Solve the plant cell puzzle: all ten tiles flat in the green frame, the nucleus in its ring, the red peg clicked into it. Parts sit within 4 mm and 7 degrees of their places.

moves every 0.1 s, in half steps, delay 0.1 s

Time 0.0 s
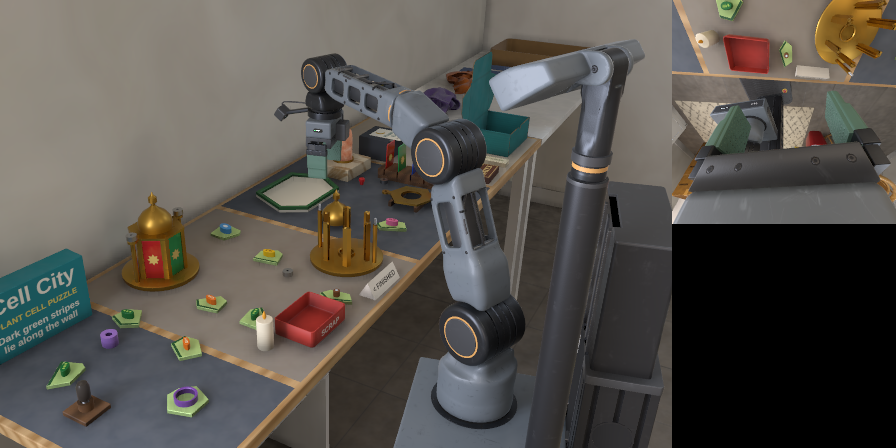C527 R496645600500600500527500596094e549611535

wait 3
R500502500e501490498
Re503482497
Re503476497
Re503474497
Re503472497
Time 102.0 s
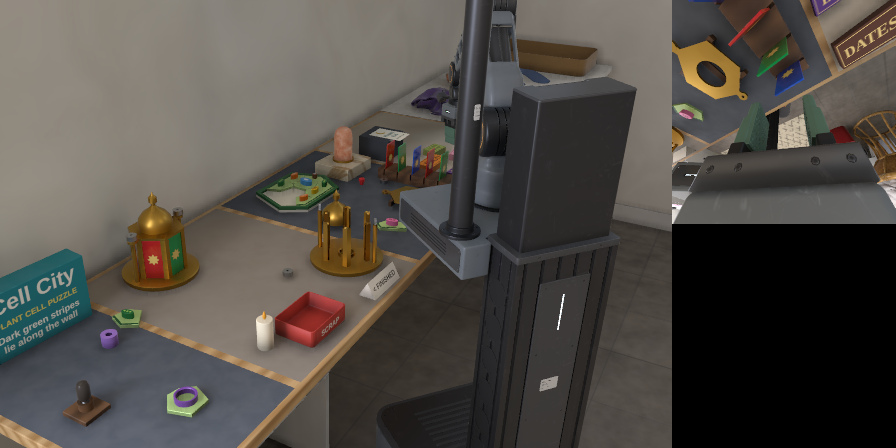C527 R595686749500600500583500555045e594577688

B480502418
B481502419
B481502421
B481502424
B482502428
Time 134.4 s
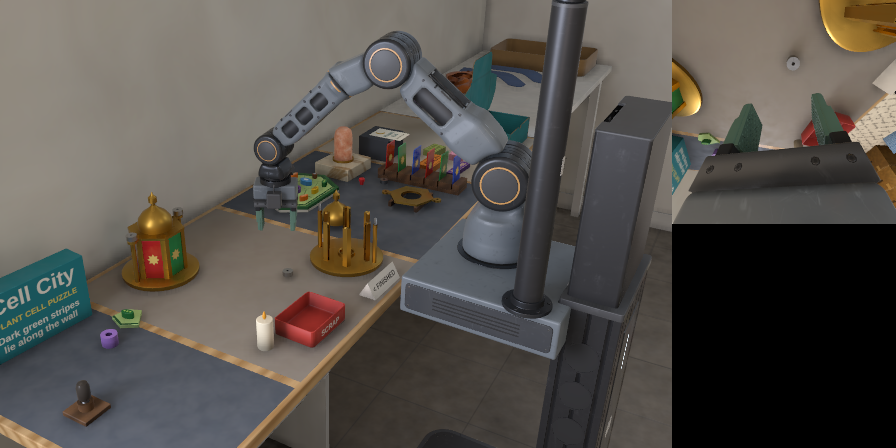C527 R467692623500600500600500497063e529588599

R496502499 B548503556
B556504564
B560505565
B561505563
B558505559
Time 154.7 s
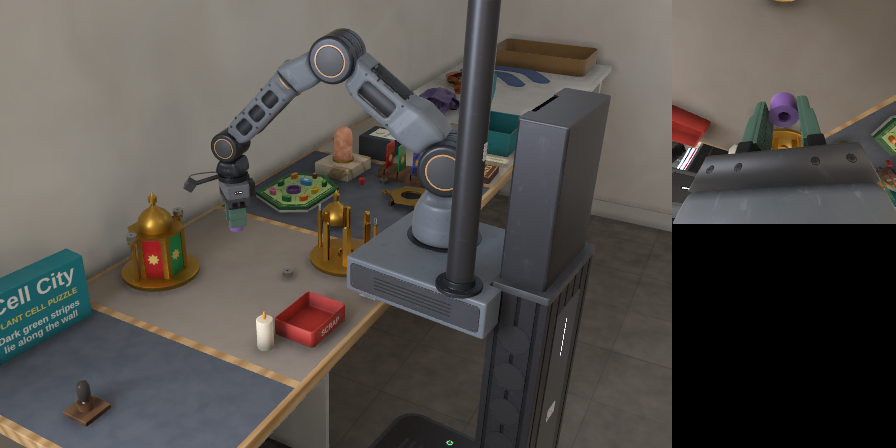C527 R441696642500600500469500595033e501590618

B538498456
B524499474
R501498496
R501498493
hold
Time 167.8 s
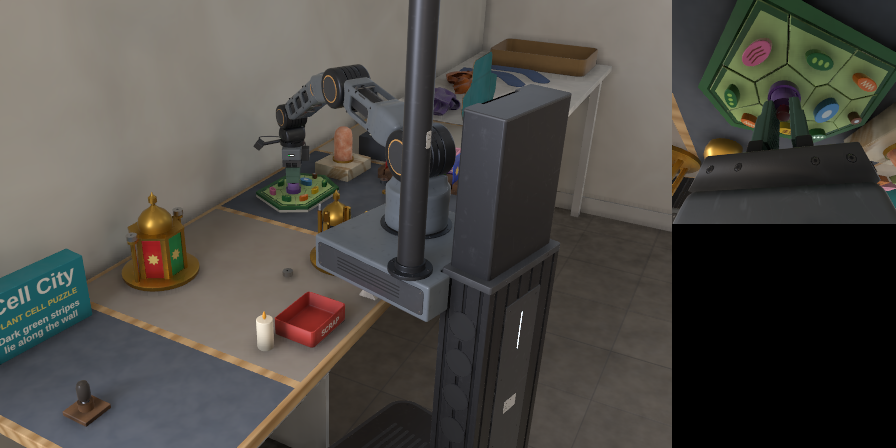C527 R471713740500600500502500600016e508623674

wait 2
R500502500
hold
R500502500500500500540
R500500500500500500540
R500500500500500500540
R500498500500500500540
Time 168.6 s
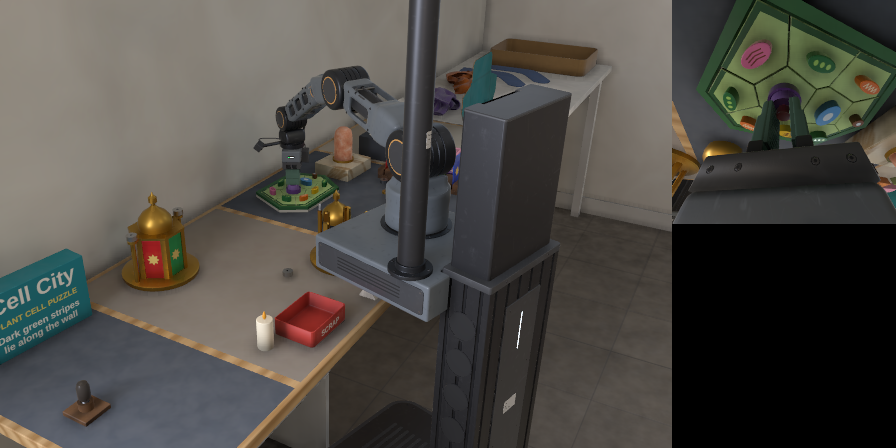C527 R471714739500600500502500600016e508624674

R500498500500500500540
R500500500500500500540
R500500500500500500535
R500500500
hold
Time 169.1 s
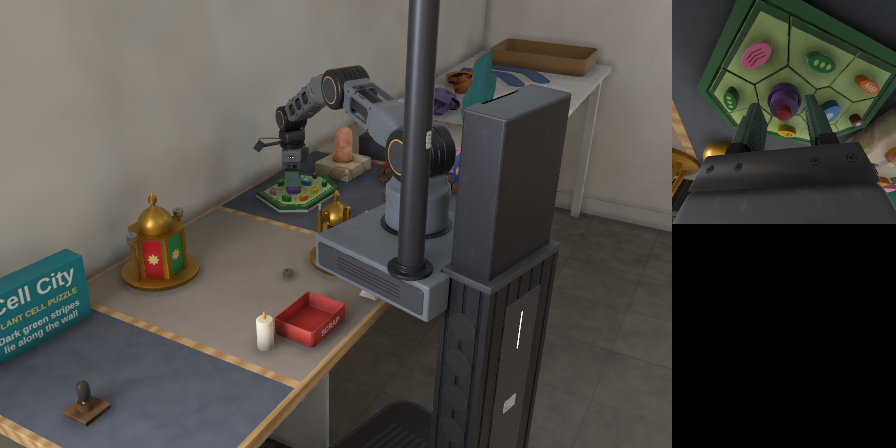C527 R471714739500600500502500600053e508624674

hold
hold
R500474500500500500524
R501446498
R508418488
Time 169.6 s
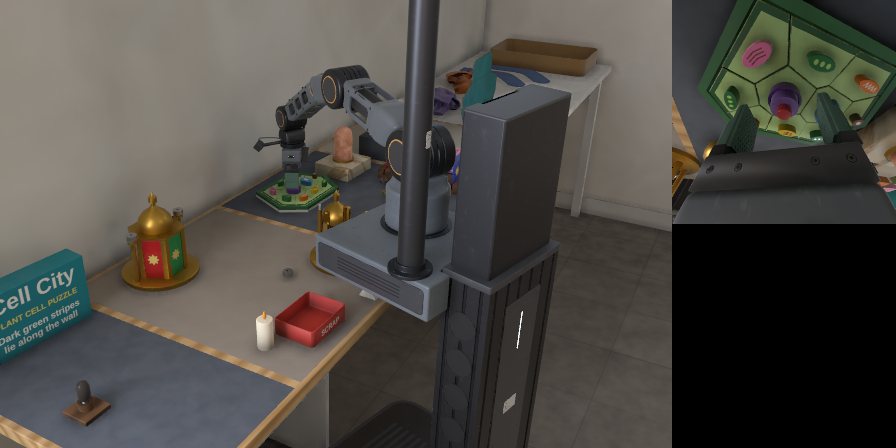C527 R471712739500600500502500600079e508622674

R515404473
R522400463
R524408457
R522428463
R517448472
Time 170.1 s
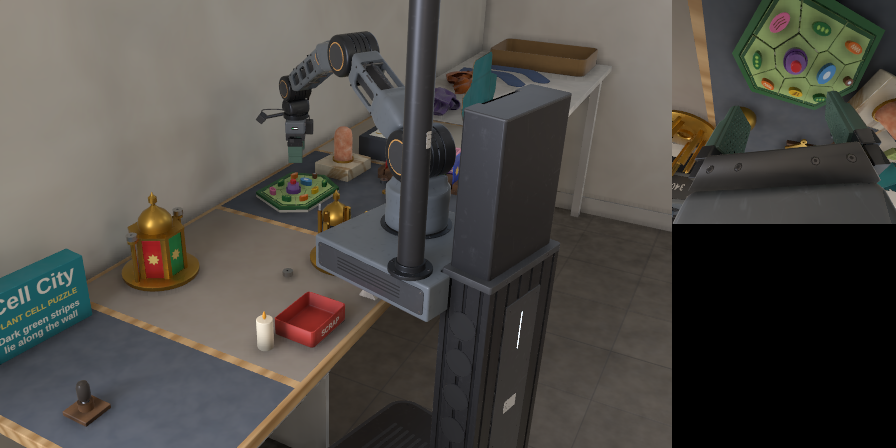C527 R475688732500600501502499600094e512600666

R509474484
hold
hold
hold
hold
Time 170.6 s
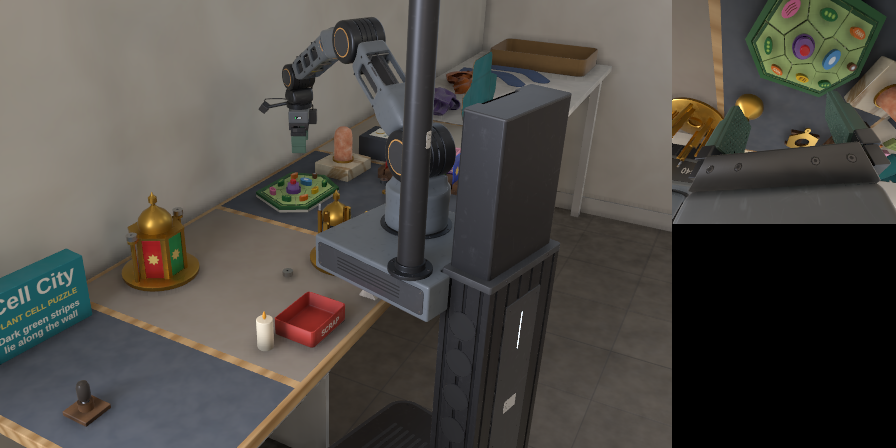C527 R477681728500600500502500600094e515593662

hold
hold
hold
hold
hold
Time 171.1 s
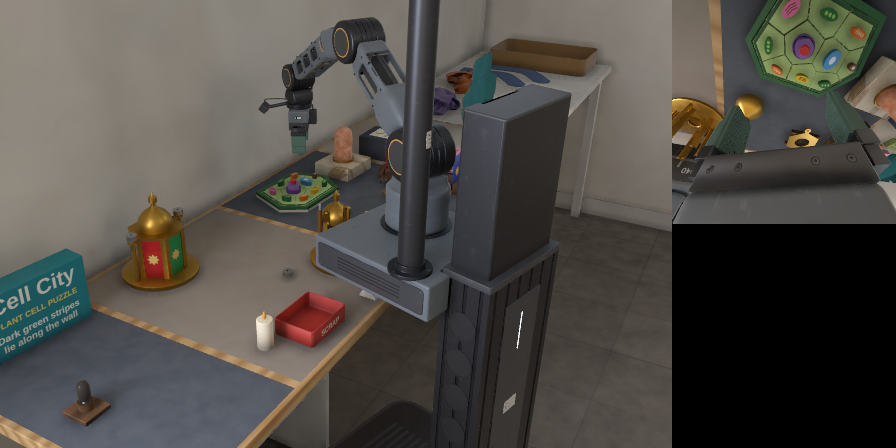C527 R477681728500600500502500600094e515593662

hold
hold
hold
hold
hold
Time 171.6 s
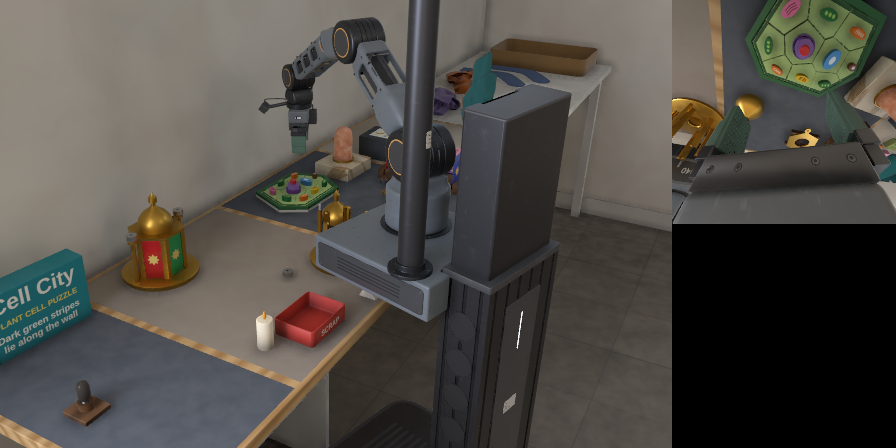C527 R477681728500600500502500600094e515593662

done
